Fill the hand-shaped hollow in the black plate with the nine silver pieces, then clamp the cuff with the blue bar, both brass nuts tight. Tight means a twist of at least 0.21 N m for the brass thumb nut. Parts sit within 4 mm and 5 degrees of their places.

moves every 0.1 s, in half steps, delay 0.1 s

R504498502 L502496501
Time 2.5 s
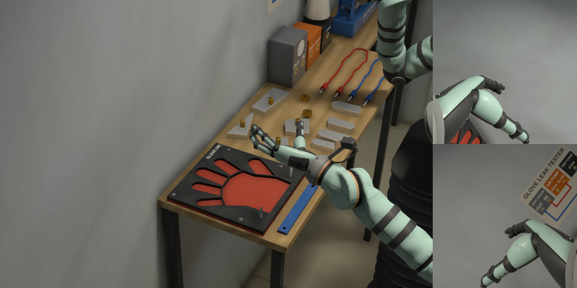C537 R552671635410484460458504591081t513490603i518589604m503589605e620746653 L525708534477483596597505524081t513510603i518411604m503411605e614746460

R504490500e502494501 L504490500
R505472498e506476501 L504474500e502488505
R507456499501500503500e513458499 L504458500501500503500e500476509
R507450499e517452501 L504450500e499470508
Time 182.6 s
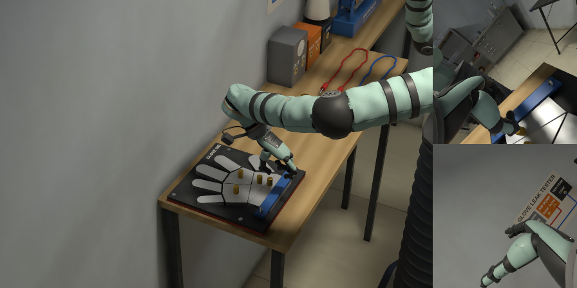C537 R570658652410483459458505591081t513490603i518589604m503589605e643732670 L529760555503600498411504546019t514483591i514439591m506463562e552691519

Lt500504506i500493508m499500510
Lt501514512i501483513m498492527
Lt499523511i504477510m499468539
Lt500522506i506481504m500450531
Lt499514501i505492500m501461515
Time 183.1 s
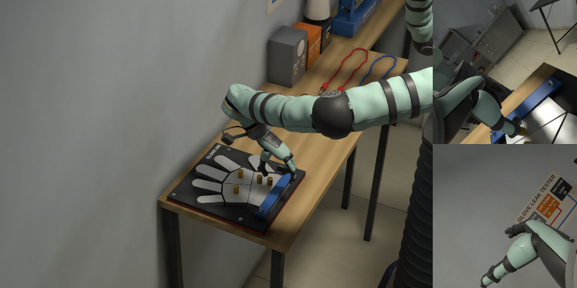C537 R570658652410483459458505591081t513490603i518589604m503589605e643732670 L529760555503600498411504546045t514496602i515421604m504455590e552691519

Li503496500m502477502
Lt499503500m501489500
hold
hold
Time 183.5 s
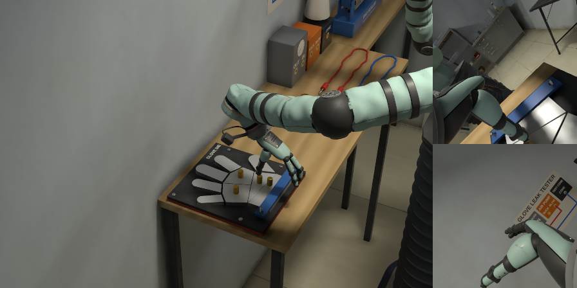C537 R570658652410483459458505591081t513490603i518589604m503589605e643732670 L529760555503600498411504546081t513510603i520411604m505414605e552691519

L506486511498490504500t500498501i500505501m500502500
L511478525495478511500t500493501i500512501m500509500
L519480546491460520500t500487501i500515501m500512500
L526488564487444525500i500512500m500511500
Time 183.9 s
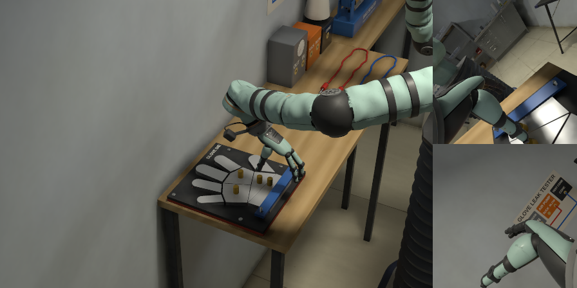C537 R570658652410483459458505591081t513490603i518589604m503589605e643732670 L529758558500600496408501539081t513509604i520417605m505414605e552689519

L529490577482436525500t500491501i500512500m500511500
L529490581480432526500t500495499i500505500m500512500
L528492579485430524500t500497498i500505500m500507500e495486535
L527494576494430524500t500494499m500505500e496486524
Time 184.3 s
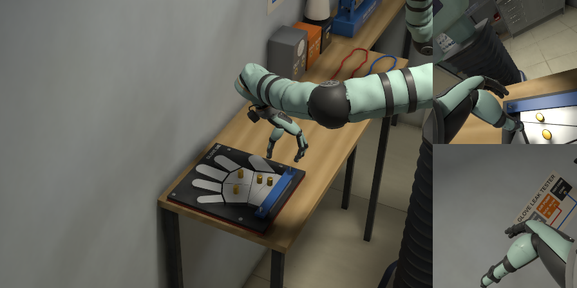C537 R570658652410483459458505591081t513490603i518589604m503589605e643732670 L534756573486597479401484495053t513496605i520432605m505429606e551687524

L525494571500432524500t500501500i500501500m500501500
L524494568504432526500t500496500i500504500m500505499
L524494568501432527500t500498500i500501500m500502500
L524496568499434526500t500496500m500501500
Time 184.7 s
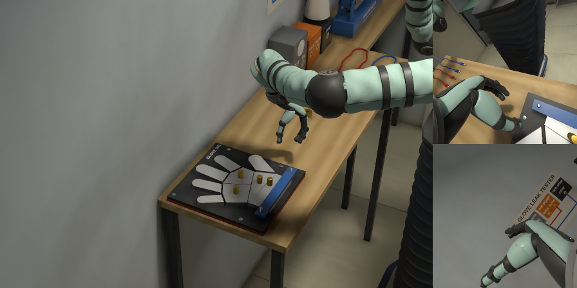C537 R571658652410483459458505591081t513490603i518589604m503589605e643732670 L539755588482593468421467448047t513493605i520434605m505434605e550684528

L523496570503432523500t500499500
L522498569508432521500t500495500i500502500m500502500
L522498567514432517500t500498500i501500500m500499500
L523498565519432517500t500497500i500501500m500501500
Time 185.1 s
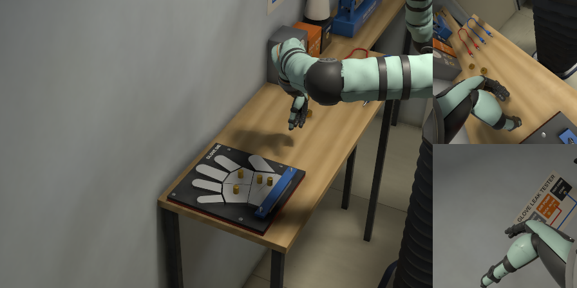C537 R571658652410483459458505591081t513490603i518589604m503589605e643732670 L544755603485590460464457417042t513489605i520435605m505435605e550680535

L523498565520432520500t500499500i500499500m500499500
L523498565519432522500
L524500568519430517500
L525500571521430512500
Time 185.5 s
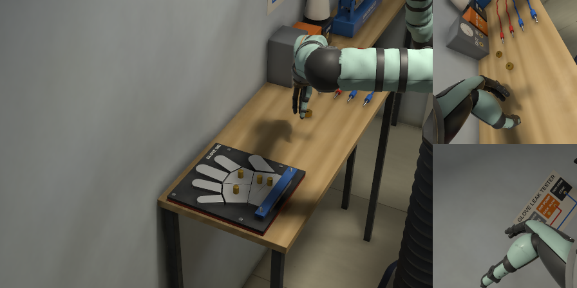C537 R571658652410483459458505591081t513490603i518589604m503589605e643732670 L548755618492593465516467407040t513487605i520435605m505435605e550678543

L524502572527430508500
L523502572531430505500
L523508570532432506500
L524516564532438508500
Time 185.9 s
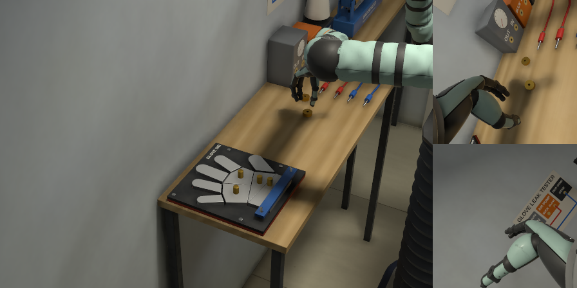C537 R571658652410483460458505591081t513490603i518589604m503589605e643732670 L554756634501598481564485425040t513487605i520435605m505435605e553681557

L519536546525454509500
L512552527515472507500
L506548511507488503500e521536522
L502536501
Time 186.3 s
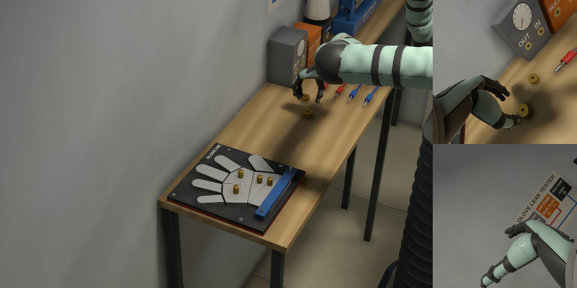C537 R571658652410483460458505591081t513490603i518589604m503589605e643732670 L557764645501600499587499450040t513487605i520435605m505435605e559691567

L502518496
L502504496
hold
hold
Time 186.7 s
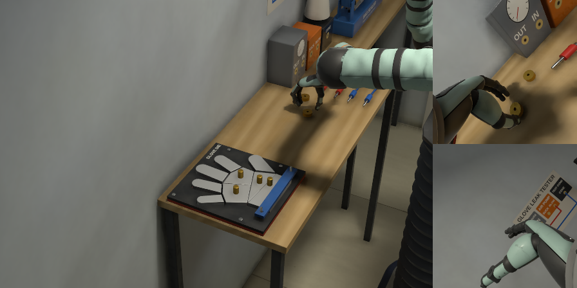C537 R571658652410483459458505591081t513490603i518589604m503589605e643731670 L557769646500600500587500451040t513487605i520435605m505435605e561693568

hold
hold
L500498496
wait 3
L501502498
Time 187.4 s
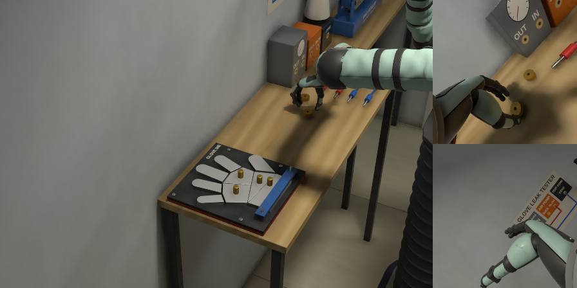C537 R571658652410483459458505591081t513490603i518589604m503589605e643731670 L557769645500600500587500451040t513487605i520435605m505435605e561694568

L503508499
L503514499
L501516498
L501516498
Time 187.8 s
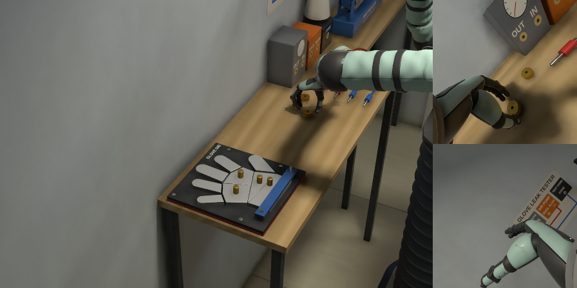C537 R571658652410483459458505591081t513490603i518589604m503589605e643731670 L557772646500600500587500451040t513487605i520435605m505435605e561695568

L501514498
L501508498
L503504499
hold
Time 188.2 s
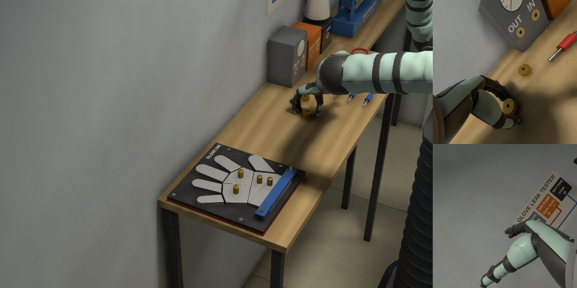C537 R571658652410483459458505591081t513490603i518589604m503589605e643731670 L557775646500600500587500451040t513487605i520435605m505435605e562698568

L501498498
Lt500497500i500503500m500503500
Lt500495500i500505500m500505500
Lt500495500i500505500m500505500
Lt500495500i500505500m500505500
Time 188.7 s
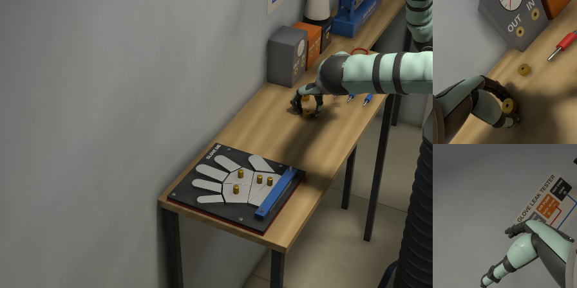C537 R571658652410483459458505591081t513490603i518589604m503589605e643731670 L557776646500600500587500451033t513484605i520438605m505438605e562698568

Lt500495500i500505500m500505500
Lt500495500i500505500m500505500
Lt500495500i500505500m500505500
Lt500500499i500506500m500501500
